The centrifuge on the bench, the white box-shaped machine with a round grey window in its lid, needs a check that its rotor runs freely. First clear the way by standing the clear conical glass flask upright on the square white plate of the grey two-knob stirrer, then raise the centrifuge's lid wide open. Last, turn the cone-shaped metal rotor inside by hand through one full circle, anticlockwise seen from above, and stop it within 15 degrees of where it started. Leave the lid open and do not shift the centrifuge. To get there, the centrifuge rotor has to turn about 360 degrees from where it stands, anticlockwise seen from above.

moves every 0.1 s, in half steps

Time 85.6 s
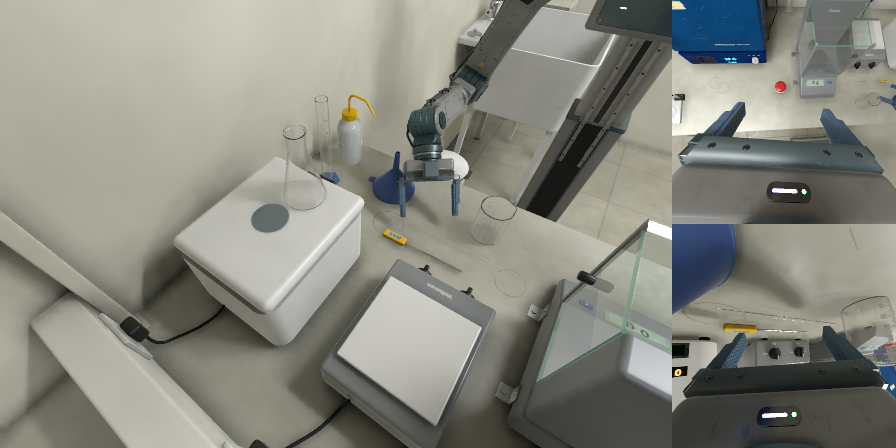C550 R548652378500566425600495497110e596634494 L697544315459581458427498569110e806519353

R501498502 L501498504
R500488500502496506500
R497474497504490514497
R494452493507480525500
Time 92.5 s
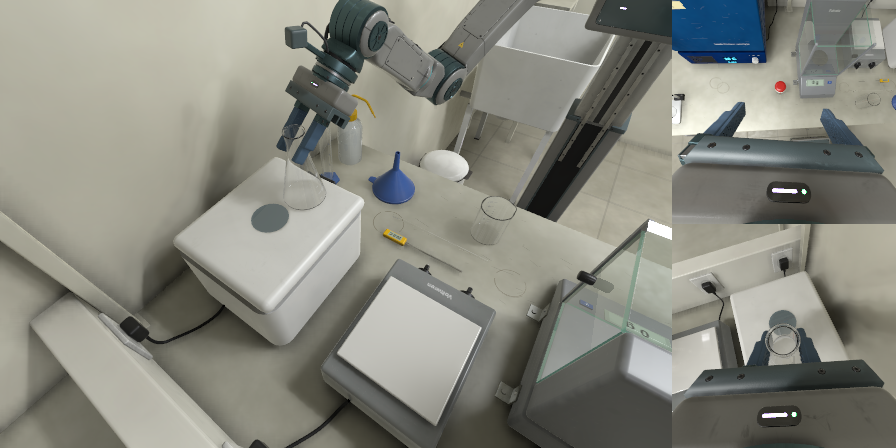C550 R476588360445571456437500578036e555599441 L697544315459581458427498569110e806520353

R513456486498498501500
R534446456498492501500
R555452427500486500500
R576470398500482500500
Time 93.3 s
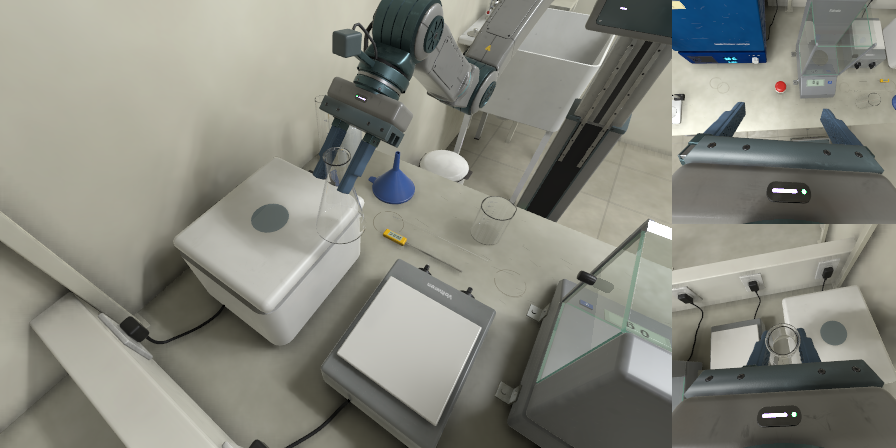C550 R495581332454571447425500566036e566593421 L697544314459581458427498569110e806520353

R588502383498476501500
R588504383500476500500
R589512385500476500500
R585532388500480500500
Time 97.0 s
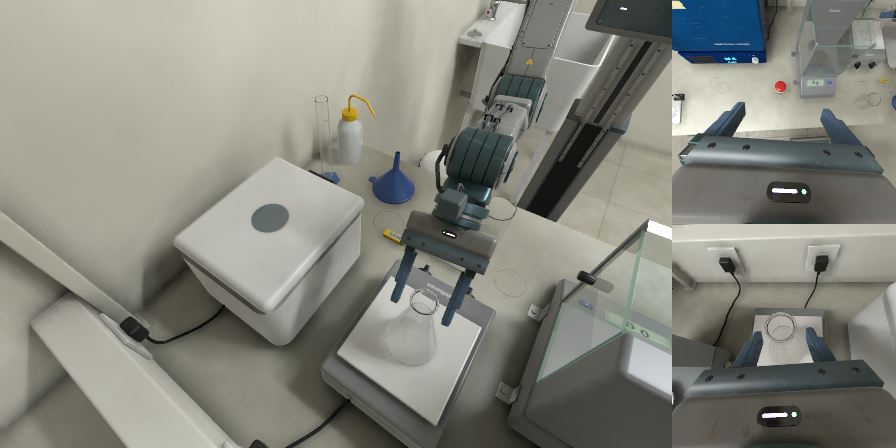C550 R524609301466571438413500549062e589598408 L697544314459581459427498569110e806519353

R542474625500506500500
R526482640498508501483
R505492648498512501500
R489500650498514501491
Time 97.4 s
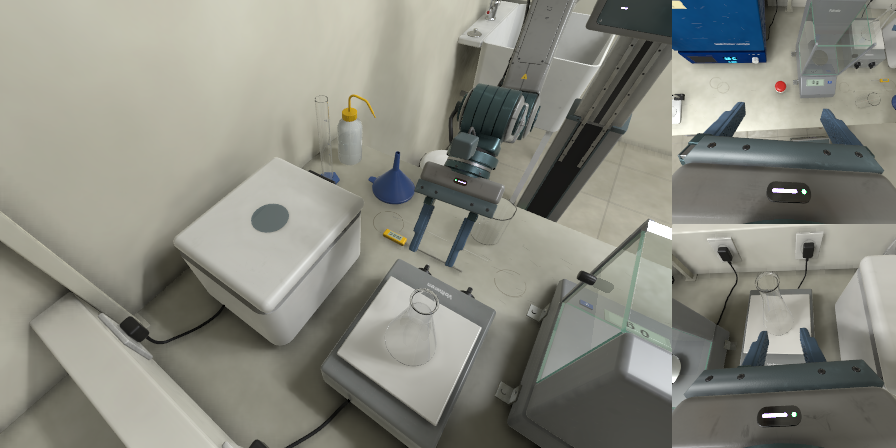C550 R530605322463570439415501552045e595612420 L697544315458581458427498569110e806520353

R476504649499516502500
R473506650499518502491
R468506650499518502500
R462506649498518501491
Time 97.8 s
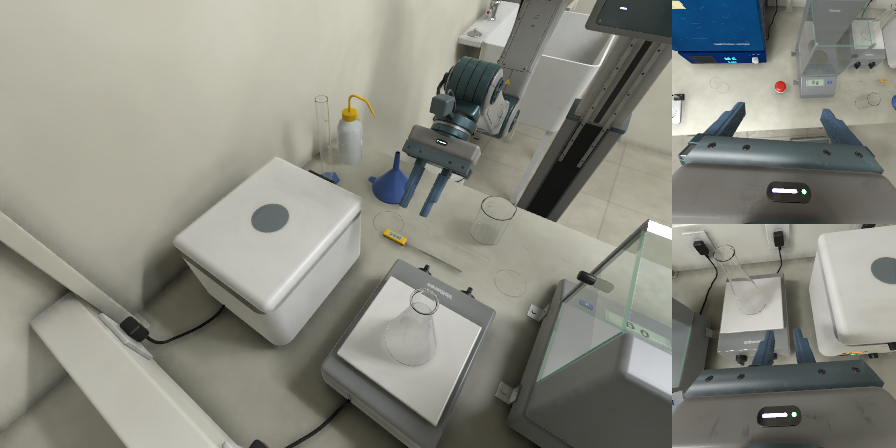C550 R526606346457569442420500560027e593622437 L697544315459581458427498569110e806519353

R450506644496516501500
R438506639497514503492
R421508629497514503500
R410508620497512503497
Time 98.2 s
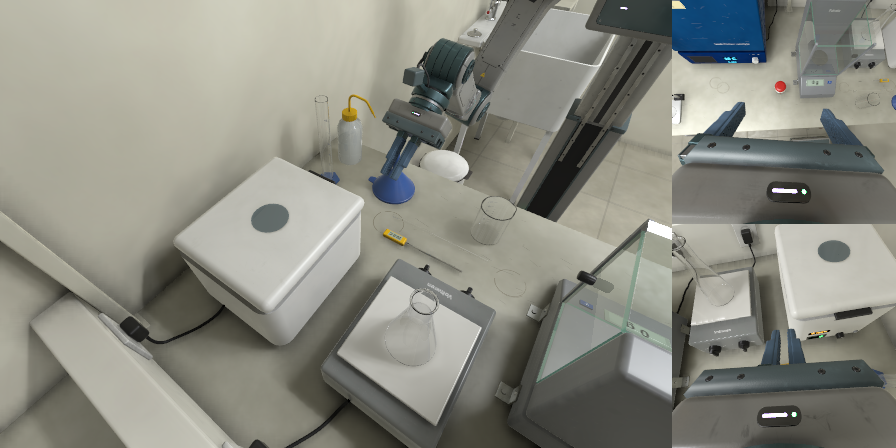C550 R518607368451567444425500567010e582626460 L697544315458581458427498569110e806520353

R401508610497512503500
R403506599497510503495
R416504581497508503500
R436502561497506503500
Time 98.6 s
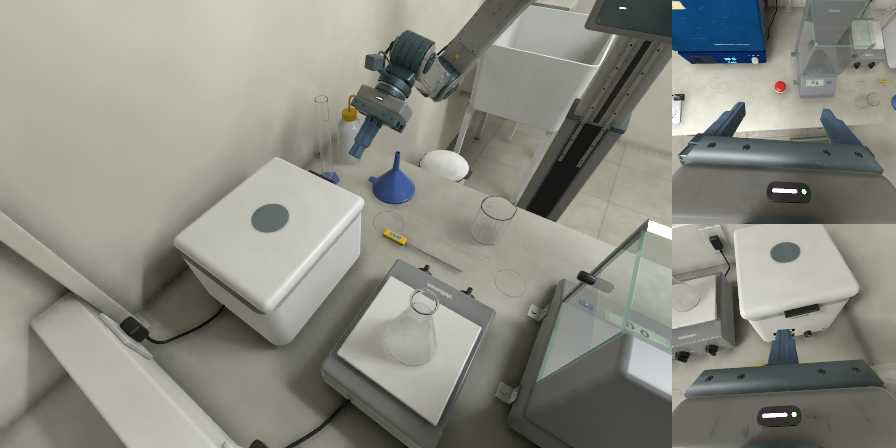C550 R502609385446565446430501571000e567620483 L696544315459581458427498569110e806520353

R462500535
hold
R495498505
hold
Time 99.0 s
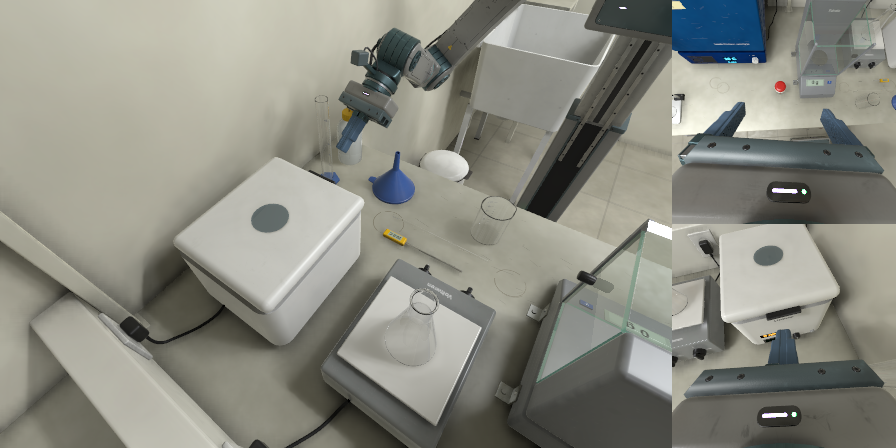C550 R497609389445564446431501572000e564617489 L697544315459581458427498569110e806519353

hold
hold
hold
hold
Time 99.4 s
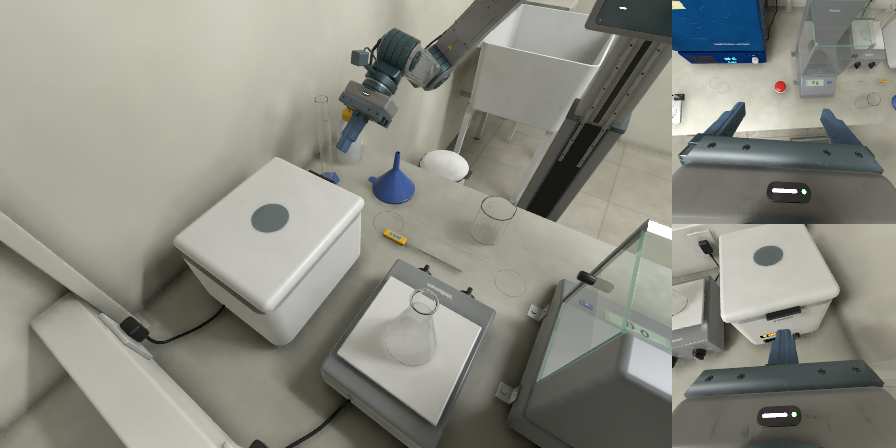C550 R497609389445564447431501572000e564617489 L697544315459581458427498569110e806519353

R501500502
hold
hold
hold
R498518492
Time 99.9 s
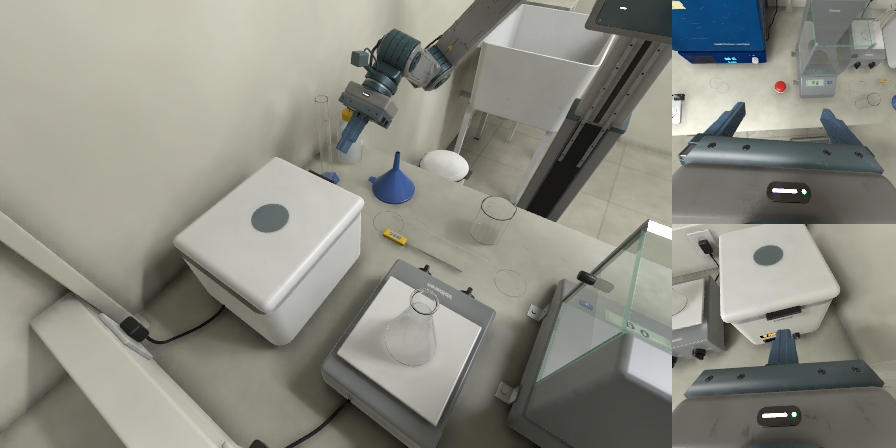C550 R497610389445564447431501572000e564618489 L697544315459581458427498569110e806520353

R493542481
R487570466
R479582454501502502500
R473570447
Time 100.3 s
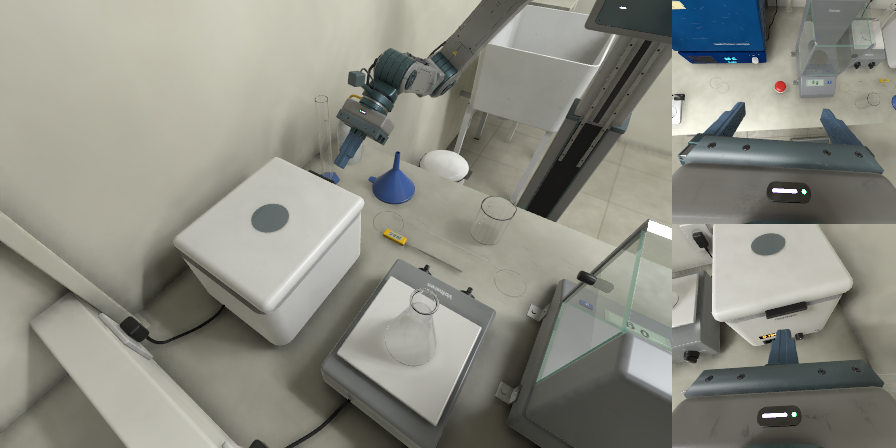C550 R495619385445564447431501572000e569621484 L697544315459581458427498569110e806520353

R469544448
R475496463
R484452479
R489408491
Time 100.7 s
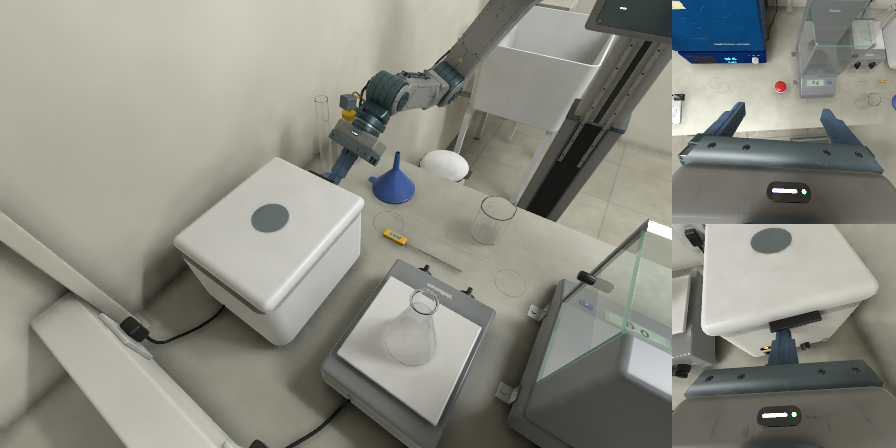C550 R491623377444564448431500573000e570622475 L697544314459581458427498569110e806519353

R489374489
R482344478
R479354470
R472358460
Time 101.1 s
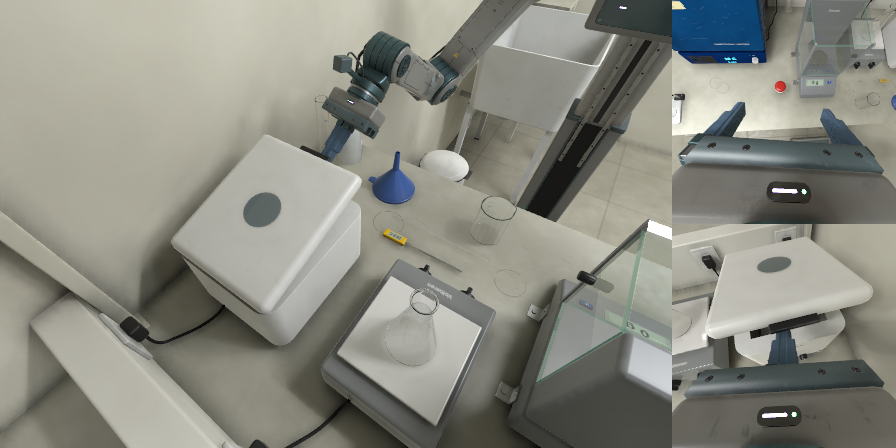C550 R488602375444564447431500573000e562615467 L697544315459581458427498569110e806520353

R465362449
R457368441495502505500
R451372433491504511500
R444380422484506517500
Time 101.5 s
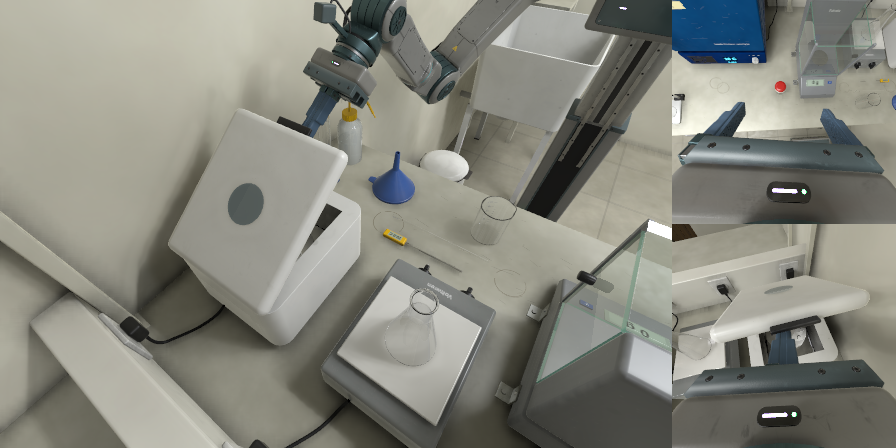C550 R482580365442562447432500573000e555604450 L697544315459581458427498569110e806519353

R438386415479506522500
R431398407478504525500
R425410400476502525500
R419424393476502525500 L501498502
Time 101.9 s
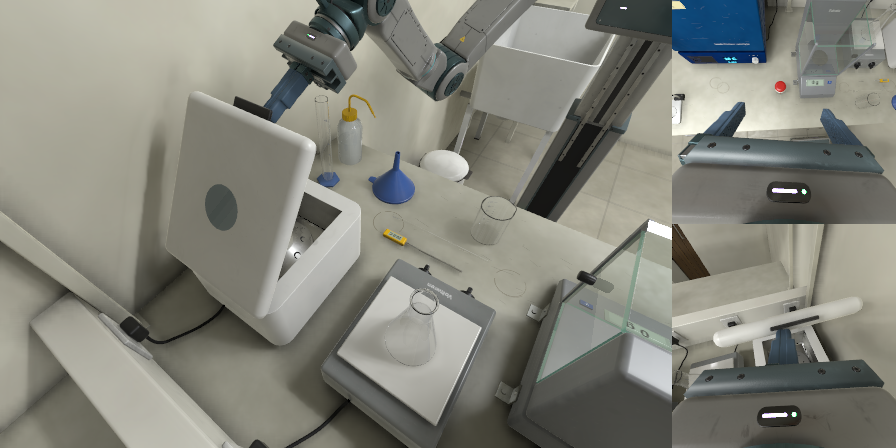C550 R471563350434548442434500575000e554593435 L697544315459581458427498569110e806520353

R416438388476500525500
R415452386478500527500
R415466386480500524500
R422480397481500522500
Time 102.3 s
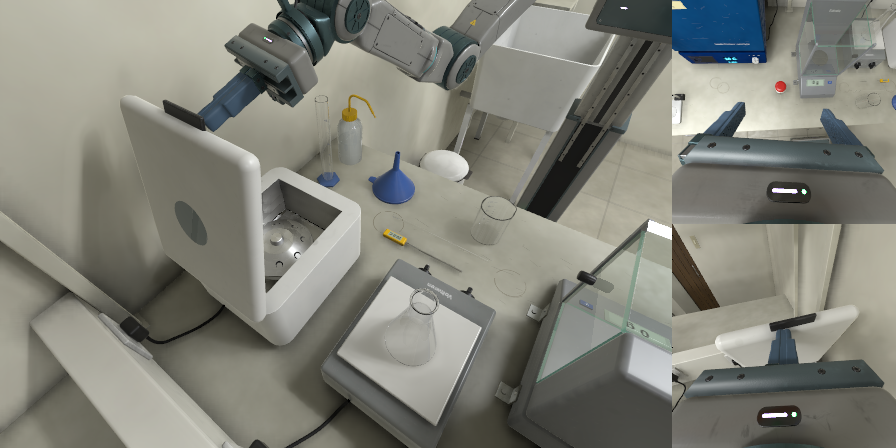C550 R457553331428530437434500575000e553578423 L697544315459581458427498569110e806519353

R432488411482500519500
R446494432486500516500
R461496448489500511500
R478498471
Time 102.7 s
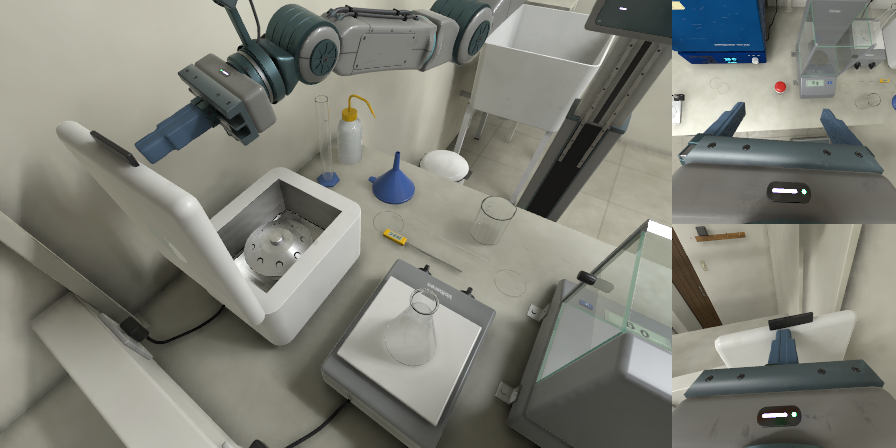C550 R446552317426518435434500575000e552560415 L696544314459581458427498569110e806519353

R491498490497500503500
hold
hold
hold
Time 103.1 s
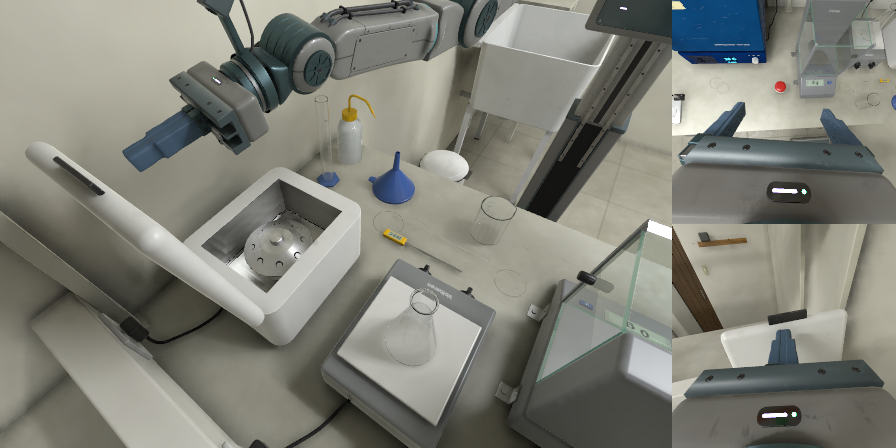C550 R445552315426516435434500575000e551554413 L697544315459581458427498569110e806520353

hold
hold
R502498508
hold
hold
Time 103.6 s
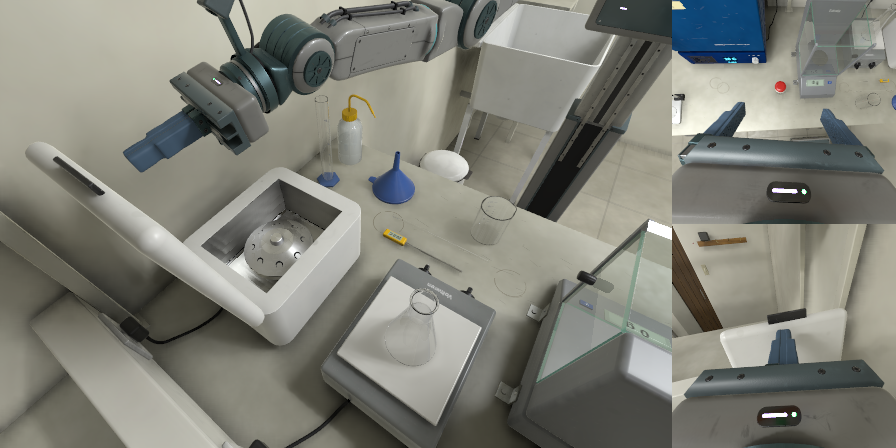C550 R445552315426516435434500575000e551555413 L697544315459581458427498569110e806519353

hold
hold
R508510514505500495500
R517522524513500486500
R529542538522500473500
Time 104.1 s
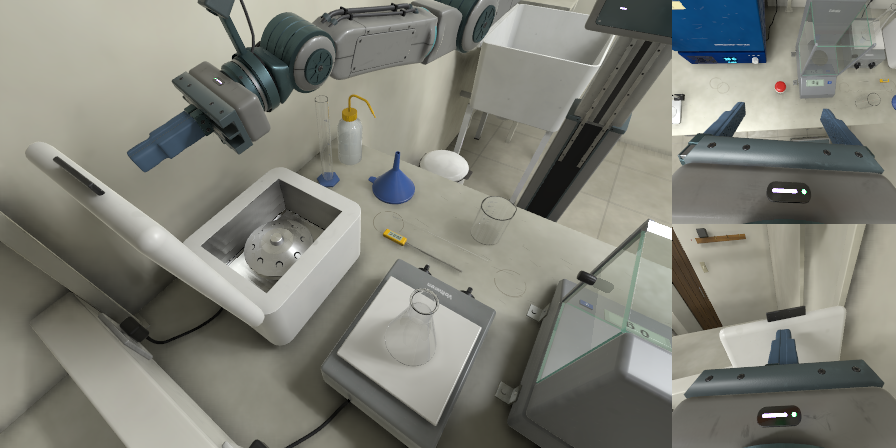C550 R446554317426519436434500575000e552558414 L697544315459581458427498569110e806519353

R538554548530502465500
R544564554535502459500
R547568558536502457500
R549572559537502455500
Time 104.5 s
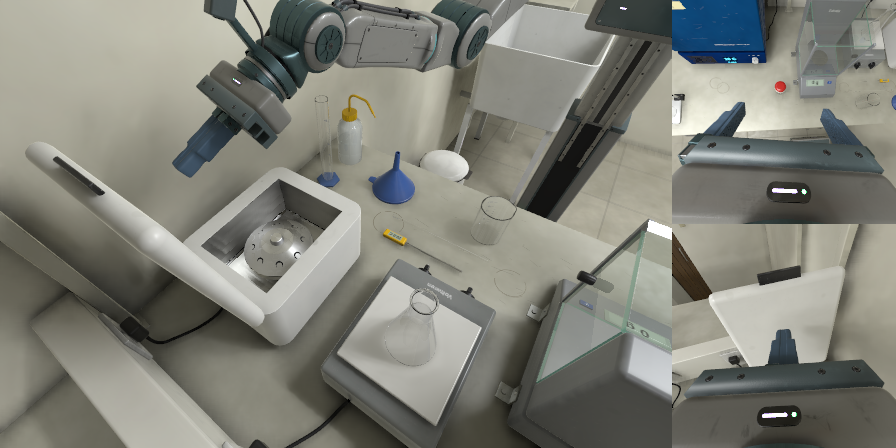C550 R452563324432545442435500576000e552565416 L697544315459581458427498569110e806519353

R552576561537502455500
R554580562539502454500
R555588564538502457500
R552598562533502462500
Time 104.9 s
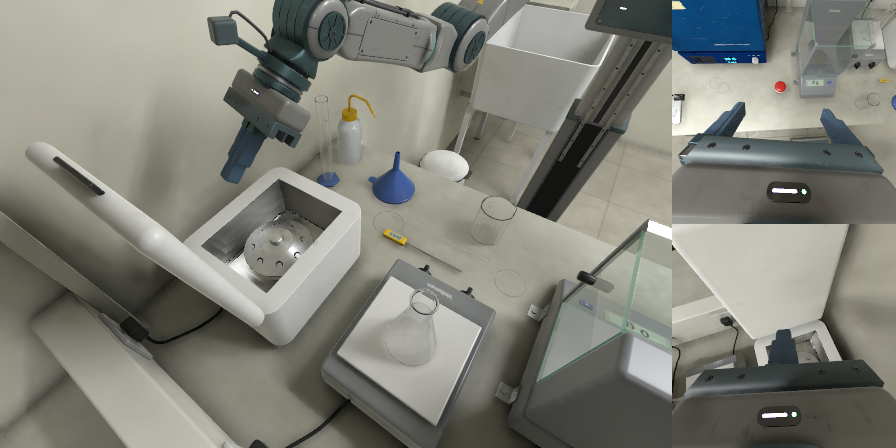C550 R461576334446572455436500577000e552568418 L697544315459581458427498569110e806519353

R547608558525502470500
R535600544516502481500
R523578531
R512546520
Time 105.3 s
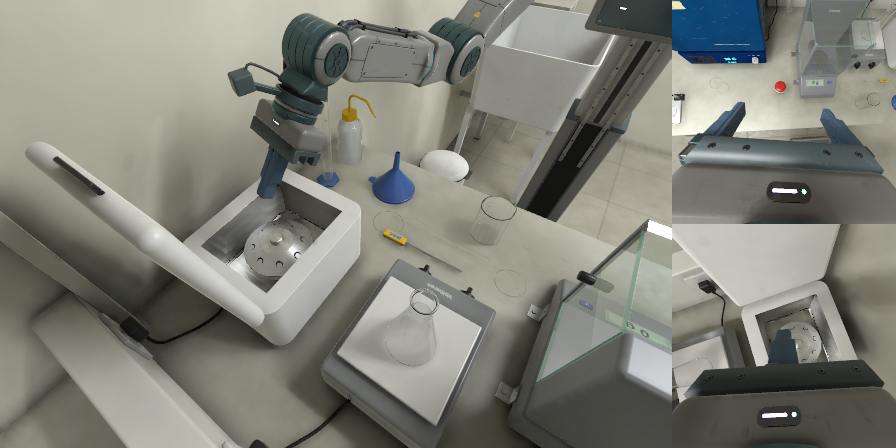C550 R467593341456583464437500578000e553576421 L697544315459581458427498569110e806519353

hold
R502504506
hold
hold
hold
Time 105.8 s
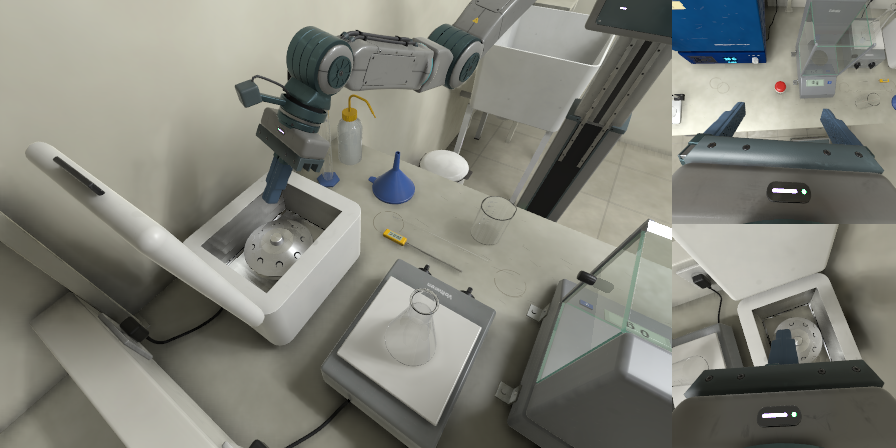C550 R468596342457583465437500578000e554578422 L697544315459581458427498569110e806519353

hold
R500496500
hold
R500496500
hold
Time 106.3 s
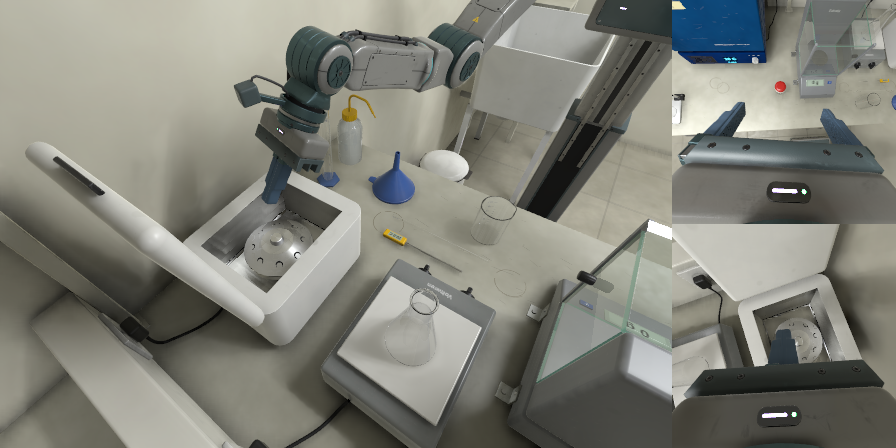C550 R468596342457583465437500578000e554578422 L697544315459581458427498569110e806519353

hold
hold
R501502504 L503502503e500500500
R501512504e499512498 L503512503e500512500
R501530504e499528498 L503530503e500528500
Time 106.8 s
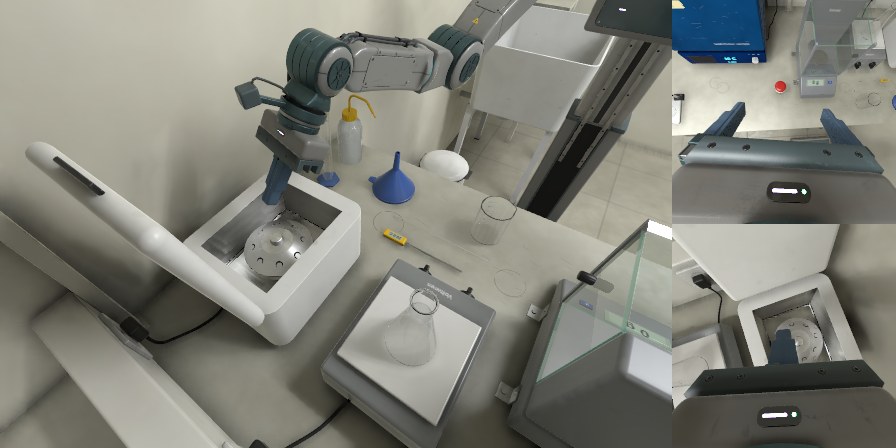C550 R468597342457583465437500578000e554578422 L697545315459581458427498569110e806520353

R501548502e501542498 L503548503e497566490
R499564502e501554498 L503564503e488618470
R499566502e501556498 L503566503e491614474
R501562502e499558498 L503564503e494592485
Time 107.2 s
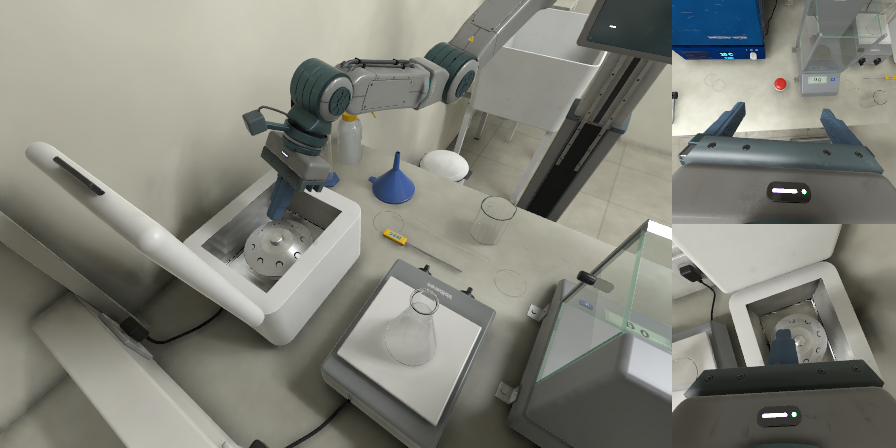C550 R468607342457583465437500578000e554587422 L696555315459581459427498569110e805535350

R501558502e499556498 L503560503e497568497
R502554506e501556498 L504556505e499562498
R500554506e499554498 L504556507e499560498
R499548504e499552496 L504550505e507520517
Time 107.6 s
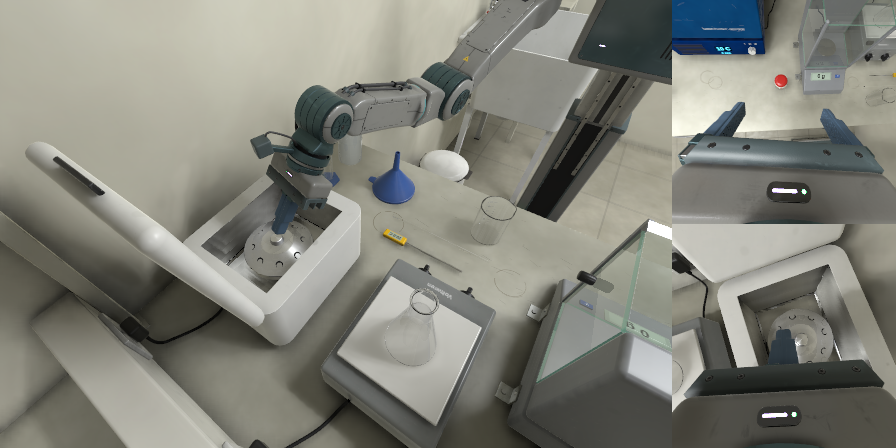C550 R468617342457583465437500578000e554597422 L697565315459581458427498569110e805546349

R501538502e498542494 L503538503e511480532
hold
R501504504
hold
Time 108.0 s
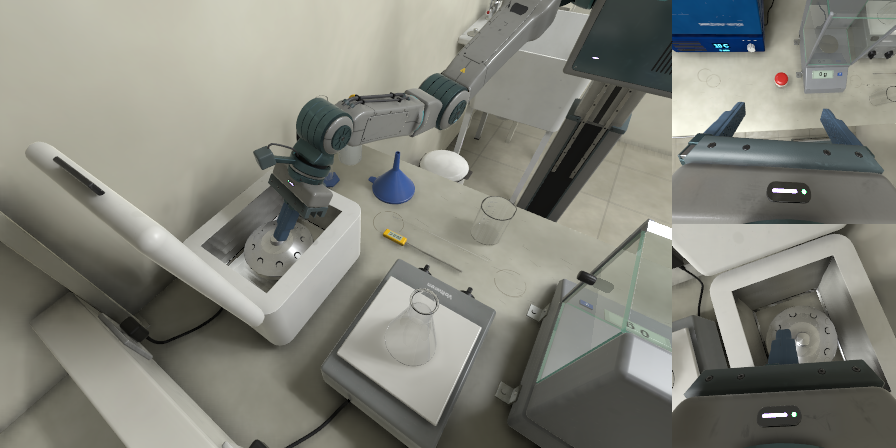C550 R468621342457583465437500578000e554603421 L697569315459581458427498569110e806544353

hold
hold
R501522502
R501542504
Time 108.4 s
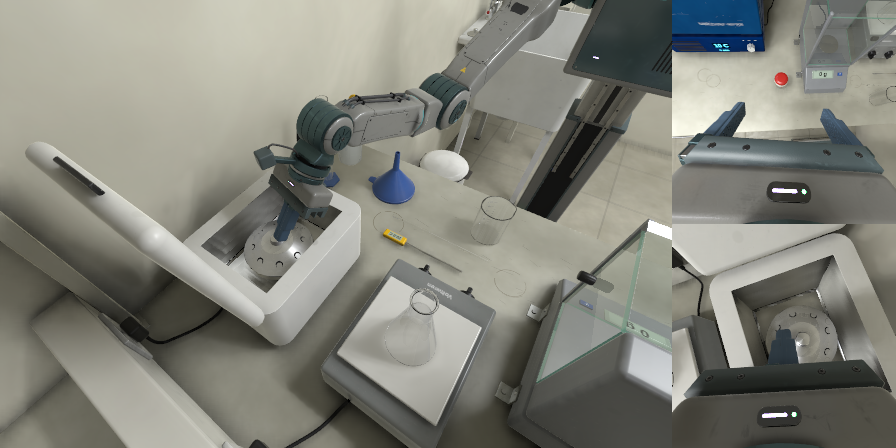C550 R468622341457583465437500578000e554603421 L697569315459581458427498569110e806544353

R504556505
R502554506
R501544504
R501534504
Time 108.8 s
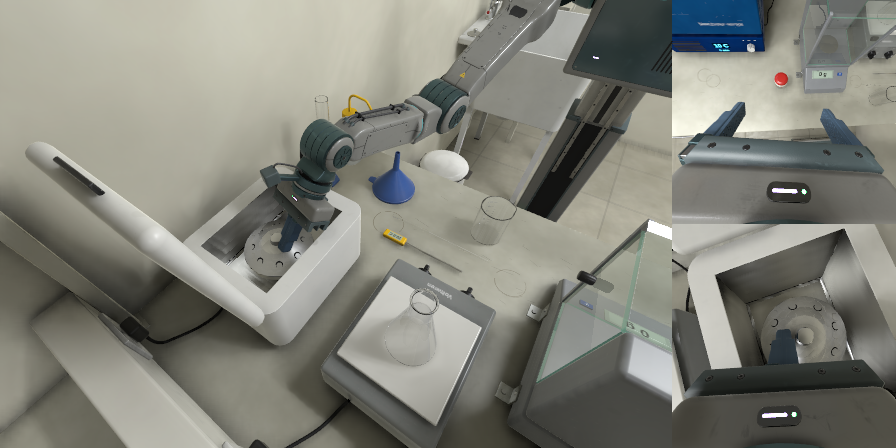C550 R468630342456583465437500578000e555607423 L697569315459581458427498569110e806544353

R507518511
R514518521
R517518531
R514518538
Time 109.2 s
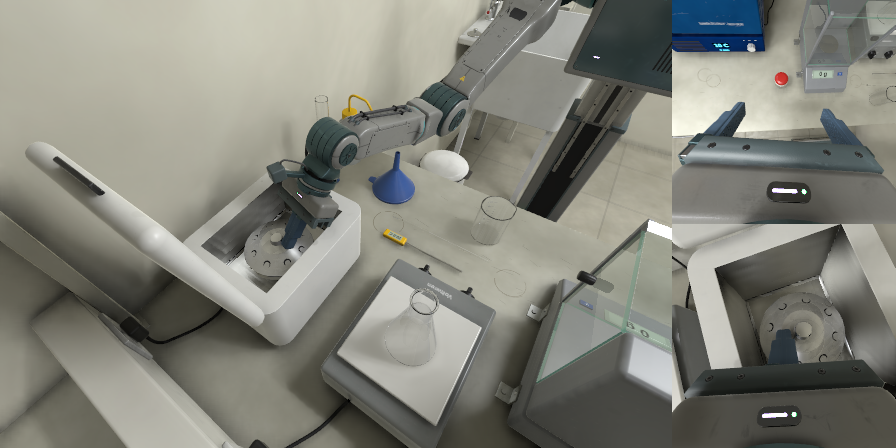C550 R470630344455582464437500577000e556610425 L697569315458581458427498569110e806544353

R509518541
R503518543
R495518541
R486518539
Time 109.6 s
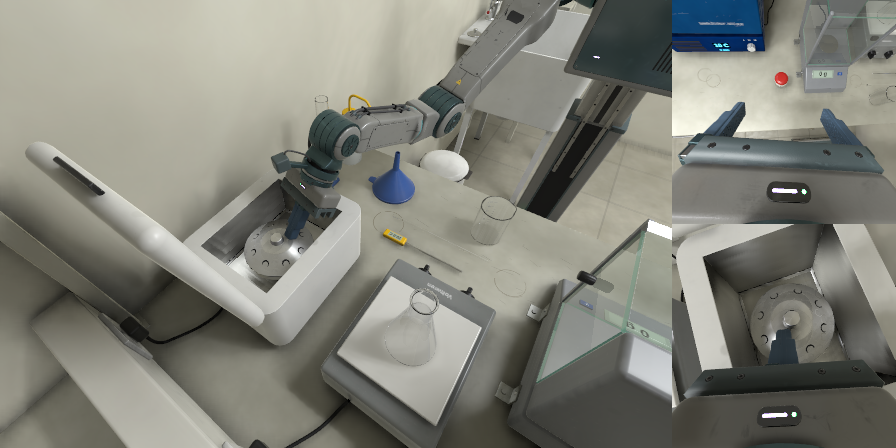C550 R470631350456582464437500577000e555615430 L697569315458581458427498569110e806544353

R479516537503500497500
R470516533
R466514526
R462514521
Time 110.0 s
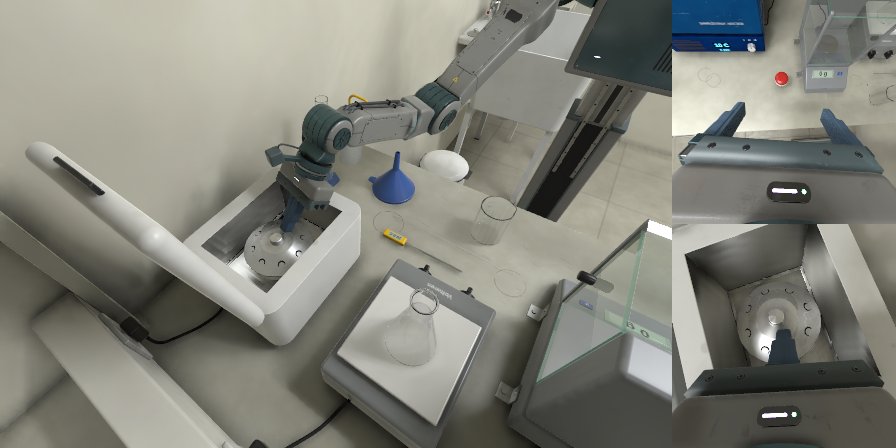C550 R467631355456582464436500577000e553615433 L698569315458581458427498569110e806544353

R456514512
R453514502
R454514492
R458516482
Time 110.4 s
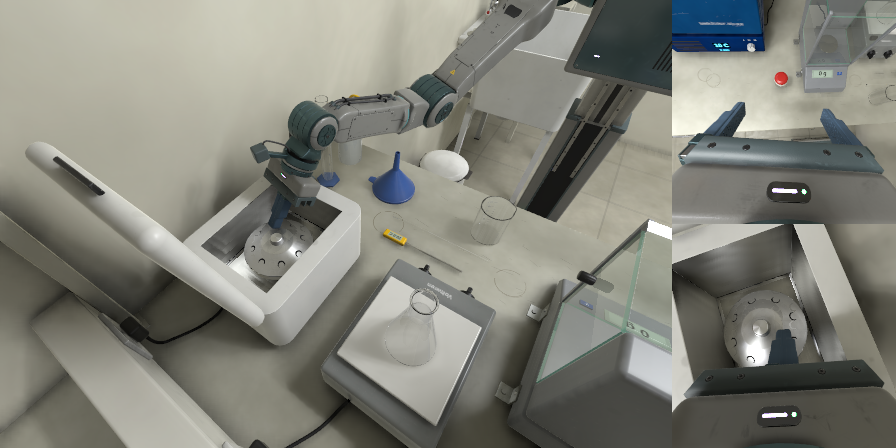C550 R460631357456583465437500577000e550610433 L697569316458581458427498569110e806543354

R466516474
R473516468
R482516464
R489516461
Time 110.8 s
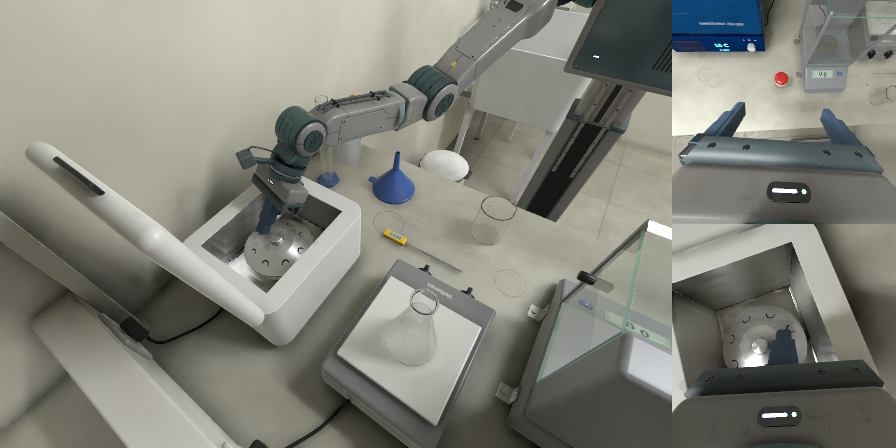C550 R455630352456582465437499578000e548603429 L697569315458581458427498569110e806545353

R497518459 L496500499
R505518457
R512518459
R521518463 L498498501
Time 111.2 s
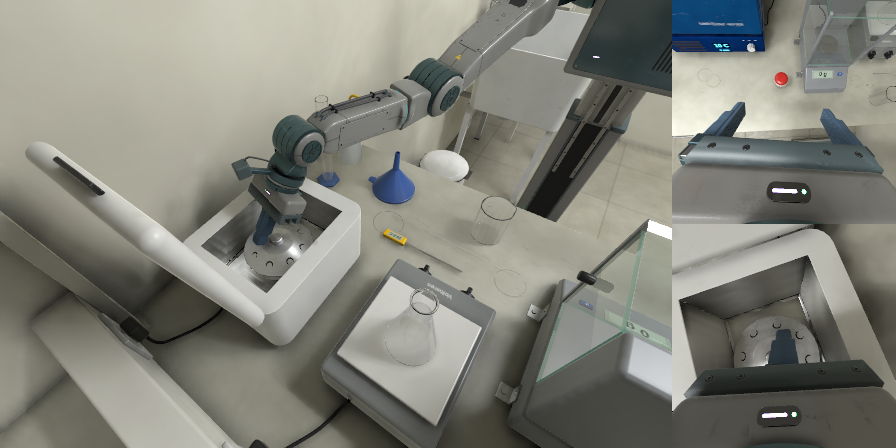C550 R455630346455582464437499578000e549596423 L697569315459581458427498569110e806543354

R529518469
R532518475
R535518482
R536518488
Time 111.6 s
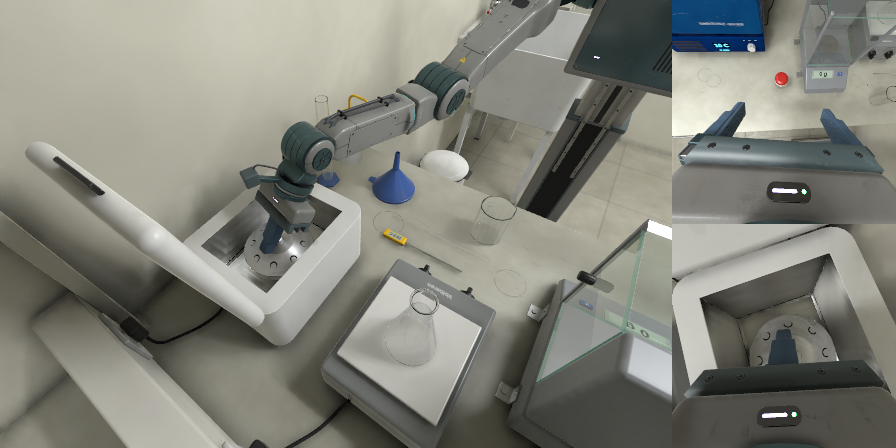C550 R460630341455582464437499578000e551596421 L697569315459581458427498569110e806543354

R540518495
R537518500
R528512503
R516502504
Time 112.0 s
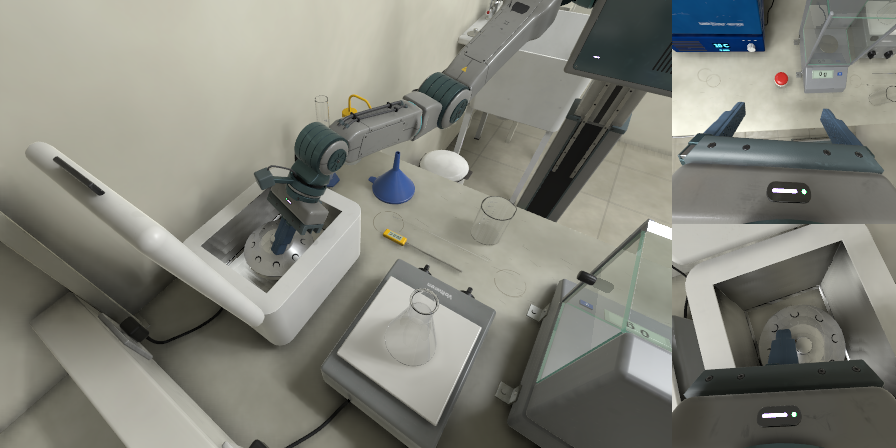C550 R465630341455582464437499578000e554603421 L697569315458581458427498569110e807543354

R507486502
R502470501
R501454502 L501498504
R501450504
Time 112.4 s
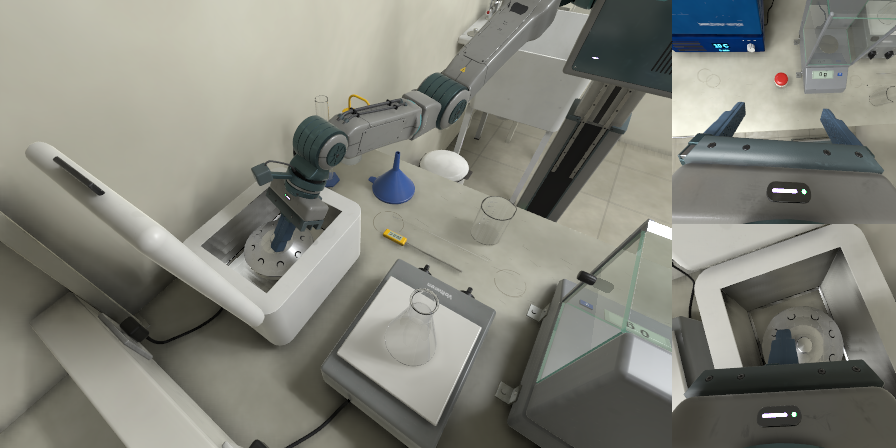C550 R465626340456583465437500577000e554602421 L696569314459581459427498569110e807543354

R502464506
hold
hold
hold
